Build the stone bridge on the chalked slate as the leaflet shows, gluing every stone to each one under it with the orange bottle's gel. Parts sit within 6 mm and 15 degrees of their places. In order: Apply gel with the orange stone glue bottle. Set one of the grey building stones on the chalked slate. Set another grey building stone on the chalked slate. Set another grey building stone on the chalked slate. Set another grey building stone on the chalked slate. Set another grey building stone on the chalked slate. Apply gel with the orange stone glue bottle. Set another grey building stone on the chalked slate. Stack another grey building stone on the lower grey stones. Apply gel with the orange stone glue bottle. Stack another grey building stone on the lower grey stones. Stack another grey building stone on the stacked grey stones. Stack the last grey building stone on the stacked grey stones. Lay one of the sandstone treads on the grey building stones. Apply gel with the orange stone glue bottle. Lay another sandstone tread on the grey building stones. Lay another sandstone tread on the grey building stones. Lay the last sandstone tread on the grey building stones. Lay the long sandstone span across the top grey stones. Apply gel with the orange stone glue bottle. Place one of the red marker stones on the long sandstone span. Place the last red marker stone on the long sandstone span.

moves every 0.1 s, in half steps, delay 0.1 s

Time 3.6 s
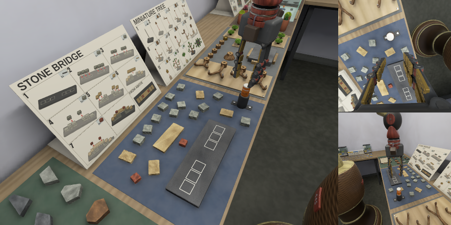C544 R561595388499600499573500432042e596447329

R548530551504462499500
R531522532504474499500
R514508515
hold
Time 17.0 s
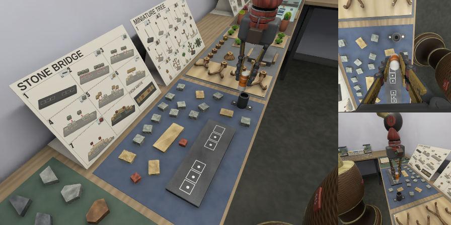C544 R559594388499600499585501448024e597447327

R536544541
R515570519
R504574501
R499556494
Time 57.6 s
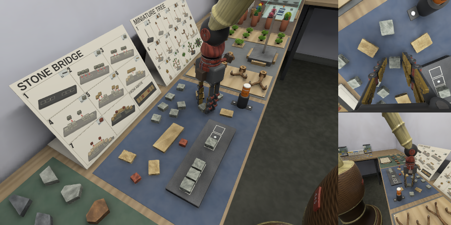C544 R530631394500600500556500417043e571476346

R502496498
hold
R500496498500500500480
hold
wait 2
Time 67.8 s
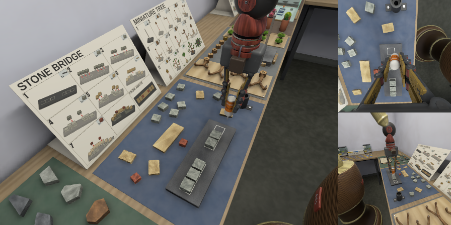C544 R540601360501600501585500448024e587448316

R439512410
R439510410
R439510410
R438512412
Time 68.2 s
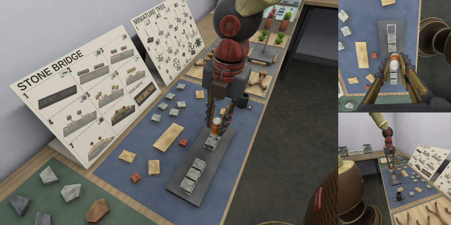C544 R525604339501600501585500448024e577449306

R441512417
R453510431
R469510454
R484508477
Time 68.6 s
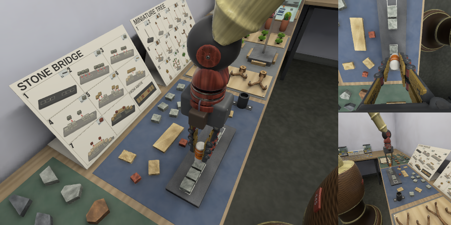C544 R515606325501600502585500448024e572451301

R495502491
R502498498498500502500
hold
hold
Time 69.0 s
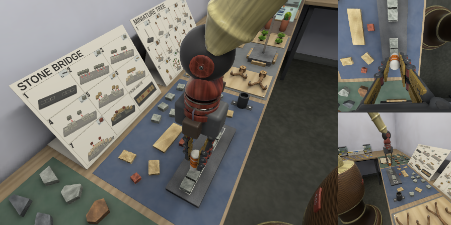C544 R512608322500600500585500448024e570452301

hold
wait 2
R504496503
R505496505
hold
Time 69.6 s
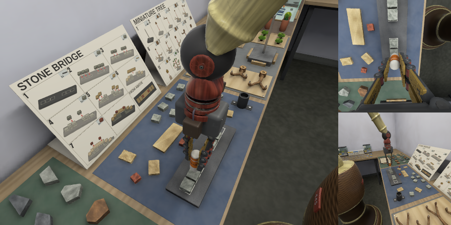C544 R513608322500600500585500448024e570452301

hold
hold
R500510500
R500522502
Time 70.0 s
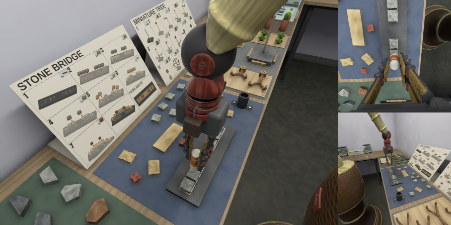C544 R513608322500600500585500448024e570452301

R502518502
hold
R505486505
R510476512
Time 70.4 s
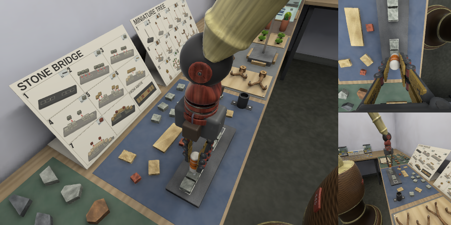C544 R513611322500600500585500448024e568454302

R517476529
R528490539
R524510535
R515520521
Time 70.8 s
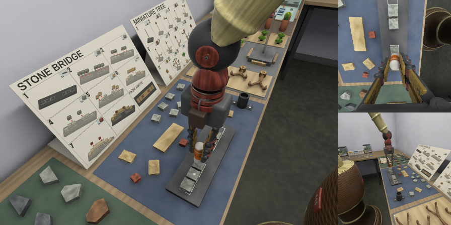C544 R517609329500600500585500448024e571453305

R507516507
R502502502
R505486505
R512474514
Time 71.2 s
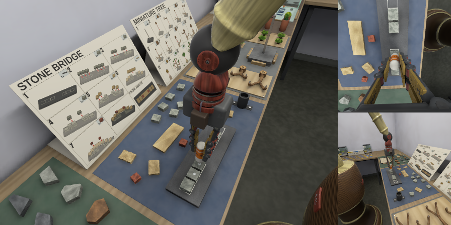C544 R517610330500600500586500448024e571453306

R527472541
R541482566
R549496582
R547504577
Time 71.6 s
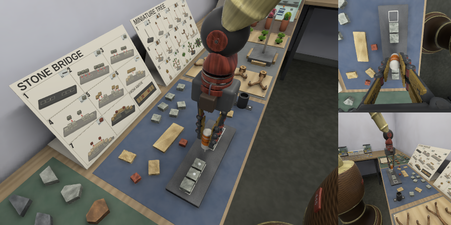C544 R523607340500600499585500448024e575451309

R533516553
R518522525
R507516507
R504502501
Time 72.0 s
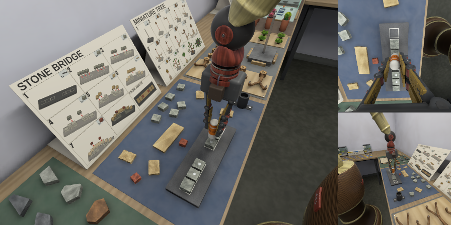C544 R529611349500600500585500448024e576454316

R505484505
R510474512
R522474534
R535484555
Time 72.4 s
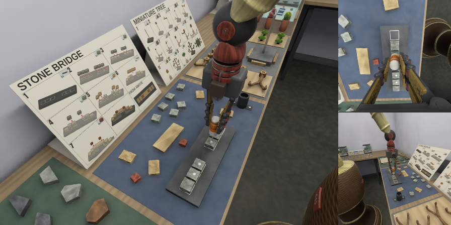C544 R531608352500600500586500448024e579452316

R539494566
R538506561
R527522541
R513534519
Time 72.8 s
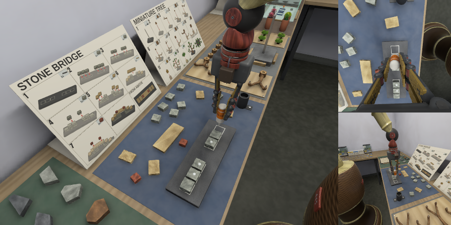C544 R537608364500600499585500448024e582453321

R504534503
R503524496
R501510496502500500500
R502498500
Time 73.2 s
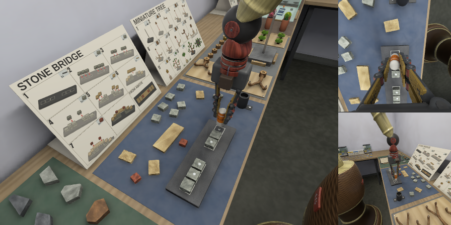C544 R538615365500600500585500448024e579457325

R511482508
R521468522
R539452543
R556446561
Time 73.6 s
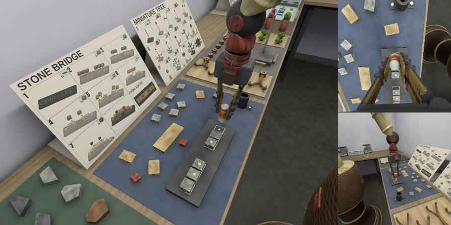C544 R541611368500600500585500448024e581455325

R567442573
R568444575
R566442574
R565446572
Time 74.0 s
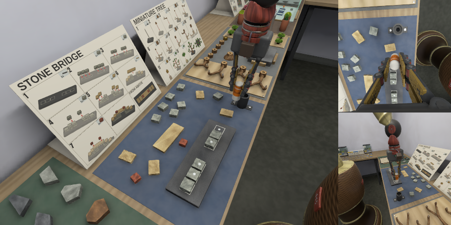C544 R554600383499600500585501448024e592450327

R561468568
R555500558
R534544536
R512574514
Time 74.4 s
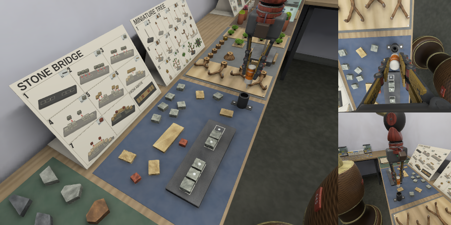C544 R566596396499600499585500448024e599449331

R500574498
R499550496
R501520496
hold
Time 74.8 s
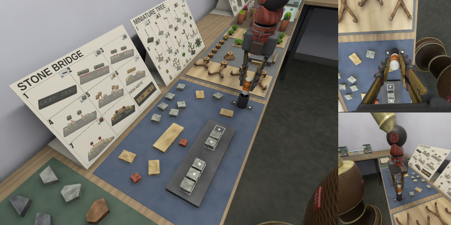C544 R566610397500600500585500448024e595457339

R501498496
hold
hold
hold
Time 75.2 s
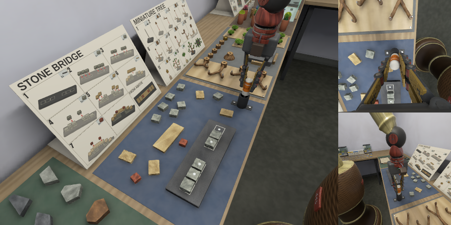C544 R567610397500600500585500448024e595457339

R499496496
hold
hold
hold
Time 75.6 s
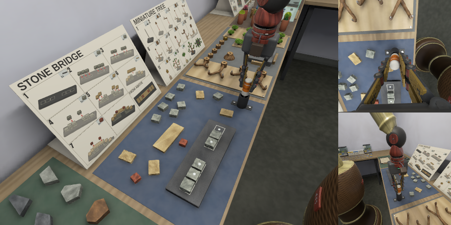C544 R566610396500600500585500448024e595457339

hold
R500500498
R501502496
R501506496
R500508498
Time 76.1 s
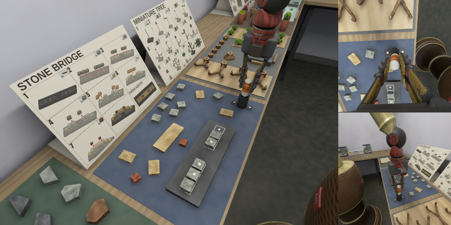C544 R566611396500600500585500448024e595457340

R500508498
R500508498
R501508496
R501508496
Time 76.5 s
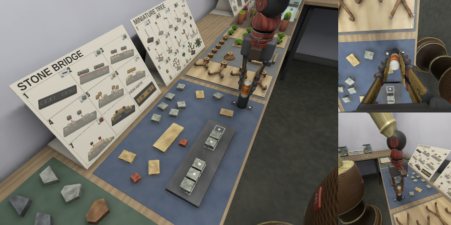C544 R566613396500600500585500448024e594459341

R500508498
R502506498
R502502498
hold
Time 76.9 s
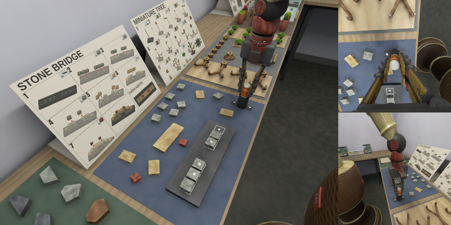C544 R566615397500600500585500448024e594460342

R501498496
hold
R501498496500500500519
hold
hold
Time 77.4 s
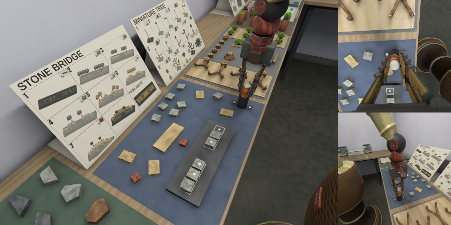C544 R566615396500600500585500448024e594460342

hold
hold
R500496498
R500492498
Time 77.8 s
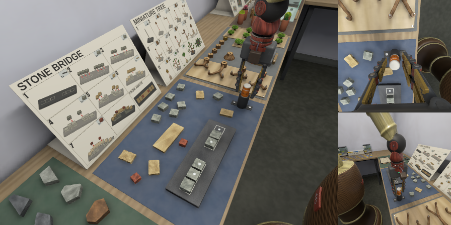C544 R566616396500600500585500448043e594460342

R500474498
R500452498
R496420501502506500500
R484408507500512500500
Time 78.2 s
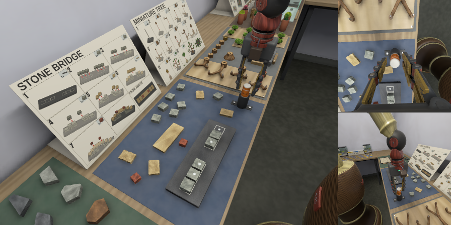C544 R566609396500600500585500448043e596455337

R455436527500518500500
R427488546498522500500
R425544548498524500500
R442580539500524500500
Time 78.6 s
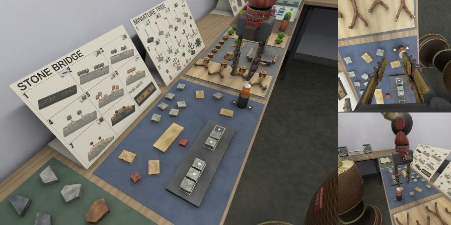C544 R558599402500600500579500438043e593455338

R464596522502522502500
R473590516502520502500
R482570509502516502500
R489546504502510502500
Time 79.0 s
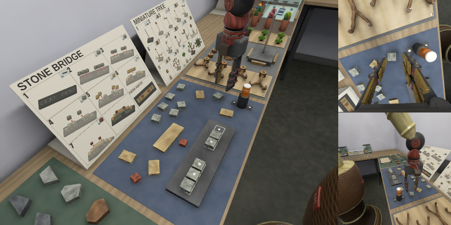C544 R548618409500600499568499426043e584469349

R496522501
R498504498502502500500
hold
hold
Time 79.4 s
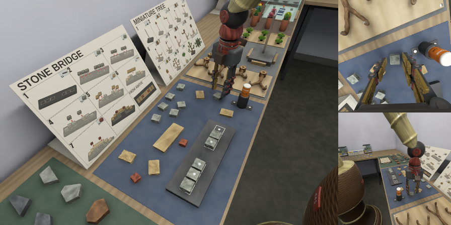C544 R546625410500600500564500423043e581474352

R500514498
R500528498500498500500
R503530496
R500518498
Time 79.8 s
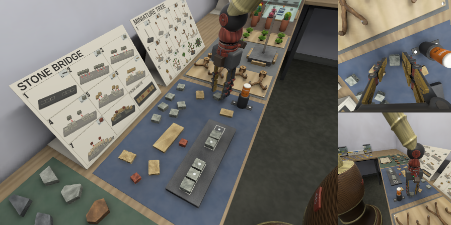C544 R546629410500600500565500424043e580477354

hold
hold
hold
hold
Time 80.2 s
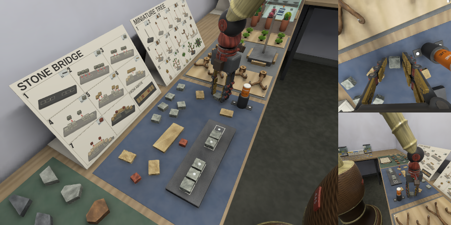C544 R546631410500600500565500424043e580478354

R502498498502500500480
hold
hold
hold
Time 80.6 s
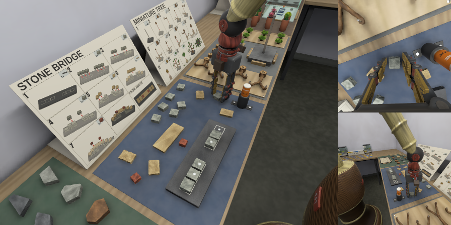C544 R547631410500600501565501424042e580478354

hold
hold
hold
hold
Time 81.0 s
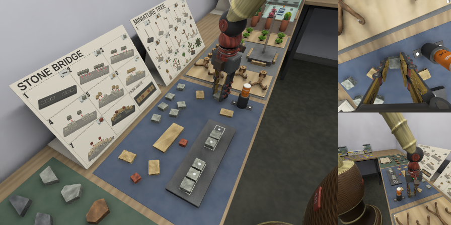C544 R547631410500600501565500424029e580478354

R499494496500500500493
R499480492500498500504
R497466481500494500500
R492458452500490500500
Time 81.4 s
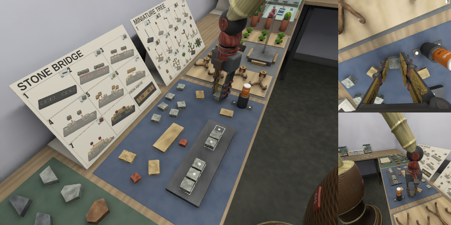C544 R546628408500600501566500425029e581475352

R487458423500484500500
R485468402500480500500
R483480398498480500500
R484488396498480500500
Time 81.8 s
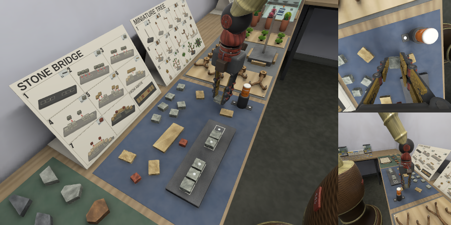C544 R543622393500600501574501433029e580468343

R483488400498480500500
R485490402498482500500
R487492410498484500500
R489500435498486502500
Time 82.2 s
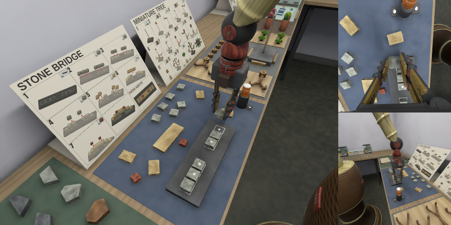C544 R539620370500600501583500444029e578461330

R495506461498490502500
R499506484
hold
hold
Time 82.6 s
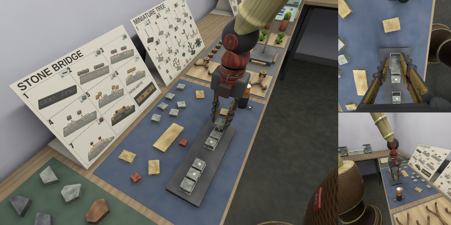C544 R538621365500600500586500448029e576461328

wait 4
R502498500
hold
hold
hold
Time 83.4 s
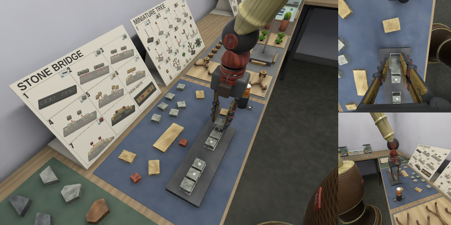C544 R538621365500600500585500448029e576461328

R505508497
R507522497
R505526497
R502520498
R500512500
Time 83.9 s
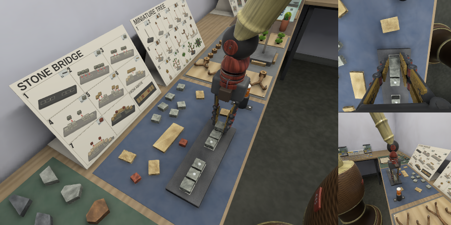C544 R539625365500600500585500448029e575463330

R502508498
R502502498
R502500498
hold
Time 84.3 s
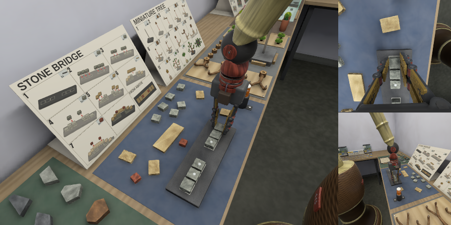C544 R539628365500600500585500448029e574465331

hold
R502498500
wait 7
R502496498500500500514
hold
hold
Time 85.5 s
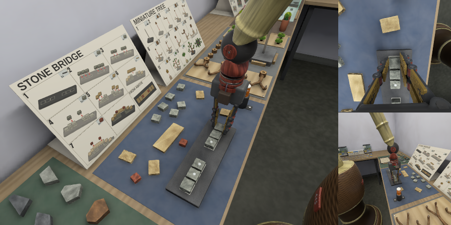C544 R539628365500600500585500448029e574465331

hold
hold
hold
R500494500
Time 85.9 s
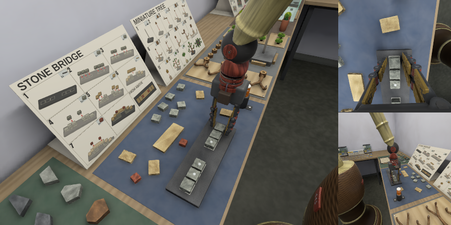C544 R539627365500600500585500448043e574465331

R500480500
R497464504500496500500
R483456517500482500500
R465458537500470500500
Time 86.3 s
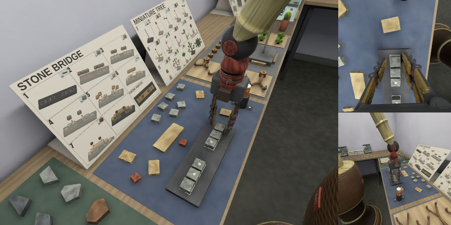C544 R538623366500600500587500450043e576462329

R450476552500466500500
R445494559500466498500
R445506561502466500500
R443506561502464500500
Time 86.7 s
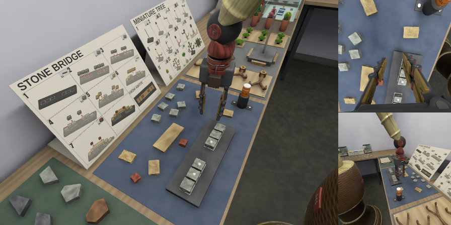C544 R528620377501600500596499473043e571466334

R445506559502464500500
R445508559502466500500
R445510557502466502500
R448510554500468502500
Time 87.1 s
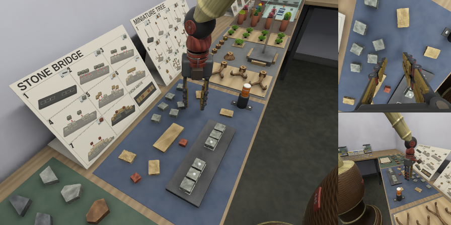C544 R516622390501600500600499498043e565475341

R463508540500476502500
R477508524502484500500
R492502509
hold
